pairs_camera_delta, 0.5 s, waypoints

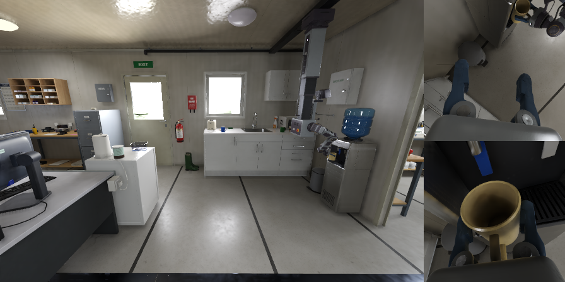R 1619 185 2036, 93 36 9, 0 24 -97, 71. L 1548 -203 2259, 32 93 -18, -88 23 -41, 72. Base. Camera 1425, 0 -97 -24

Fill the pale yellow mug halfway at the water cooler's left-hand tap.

R: position x=+13 y=+0 z=+1 rotation rx=+0.0 ry=+0.1 rz=+0.0 grip=-9 | L: position x=+0 y=+0 z=+0 | base forward=+0 left=+0 turn_left=+0.0
